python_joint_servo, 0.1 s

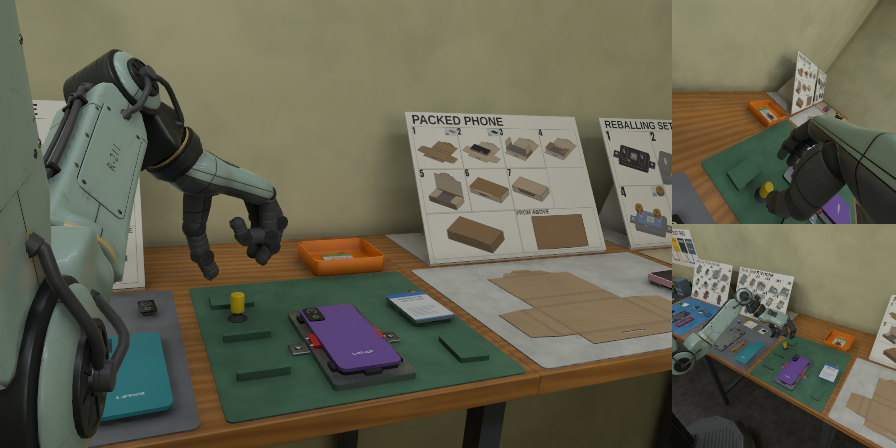R joints -35 5 111 -36 -87 54, 563 195 89, 17 1 -99, 89 -42 15, 50, tips 19 21 149, 31 91 150, 8 91 150, -13 49 80. Torso joints 685. Camera 1 -201 328, 88 40 -27, 42 -90 5
arm.servo_j([-0.610, 0.093, 1.942, -0.632, -1.514, 0.935])
arm.gripper.move(0.050)
arm.move_thumb(0.019, 0.021, 0.149)
arm.move_index(0.031, 0.091, 0.150)
arm.move_middle(0.008, 0.091, 0.150)
arm.move_ring(-0.013, 0.049, 0.080)
torso.move(0.685)

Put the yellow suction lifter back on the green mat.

arm.servo_j([-0.626, 0.019, 2.027, -0.678, -1.398, 1.024])
arm.move_index(0.030, 0.091, 0.150)
arm.move_ring(-0.013, 0.049, 0.079)
